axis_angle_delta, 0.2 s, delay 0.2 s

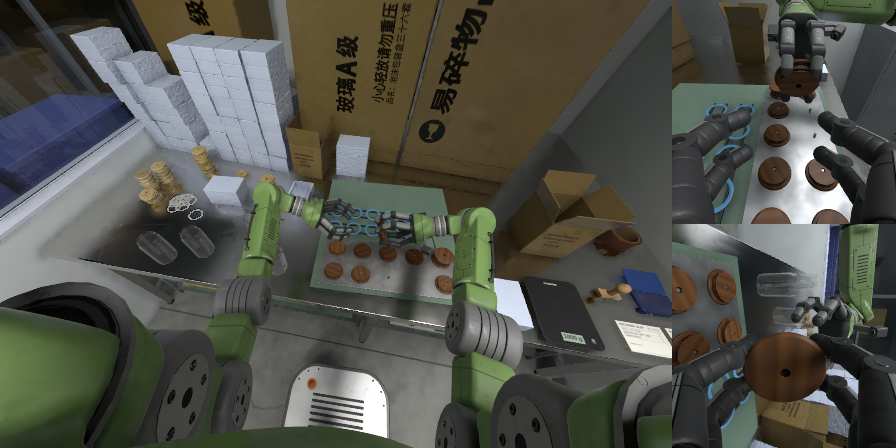R 527 -77 961, 0 94 -34, 0 34 94, 42, tips 19 -29 146, 18 29 146, -18 30 146, -18 -29 146. L 547 27 963, 0 -94 -35, -100 0 0, 58, tips 18 37 146, 18 -37 146, -18 -37 146, -18 37 146. Base. Camera 108 9 1523, 61 8 -79, 13 -99 0

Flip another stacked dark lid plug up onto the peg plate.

right position: 1.7 6.7 3.4; rotation: 1.00 0.00 -0.02 19.3; gripper: 2.7; thumb: 0.0 0.8 -0.2; index: 0.0 -1.1 -0.2; middle: 0.0 -1.3 -0.3; ring: 0.0 1.2 -0.3
left position: -0.4 1.8 3.4; rotation: -1.00 0.00 -0.01 20.4; gripper: 5.8; thumb: 0.0 0.0 0.0; index: 0.0 0.0 0.0; middle: 0.0 0.0 0.0; ring: 0.0 0.1 0.0
base: 0.0 0.0 0.0
